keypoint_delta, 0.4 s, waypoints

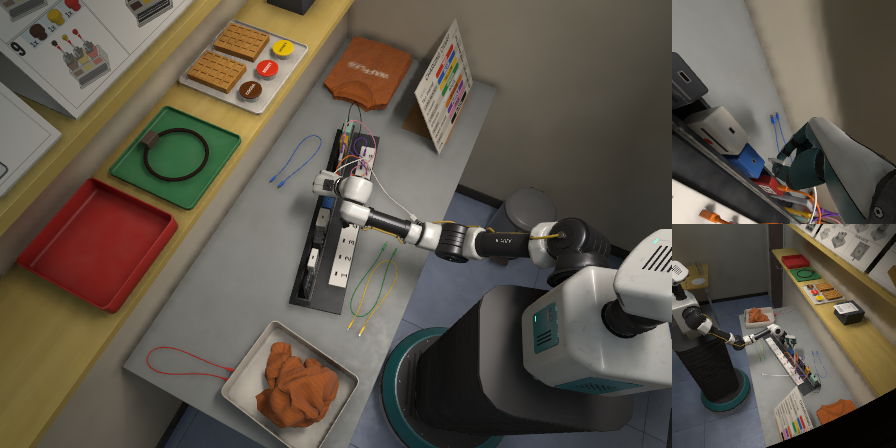R -4 1211 738, 9 87 49, -98 -2 21, 0, tips 17 36 124, 16 55 125, 7 44 65, -10 42 58, -21 41 53. Base. Camera 1352, 2 89 45, 100 -2 0

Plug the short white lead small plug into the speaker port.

R500500500t501505499i501495499m500500500r500500501l500500500 B500500500
